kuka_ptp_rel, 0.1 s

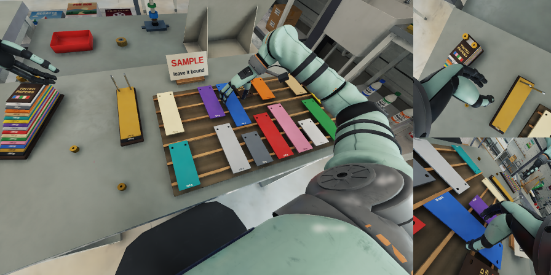R joints 36 73 -12 100 139 -100 -26, 467 -325 41, 0 0 -100, 12 99 0, 66, tips 13 0 104, 17 78 105, 3 79 105. L joints 130 51 -128 69 -58 77 -112, 621 159 148, -18 -70 -69, -33 -62 71, 30, tips 13 -18 104, 20 -60 106, 5 -61 105. Torso joints 176. Base. Head -26 49. Camera 171 -35 425, 42 -29 -86, -42 -90 9

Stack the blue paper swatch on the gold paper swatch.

R: PTP_REL {A1 -0.16, A2 -0.33, A3 -0.08, A4 -0.11, A5 -0.41, A6 0.13, A7 -0.23}
R: GRIP(65.7)
L: GRIP(30.1)
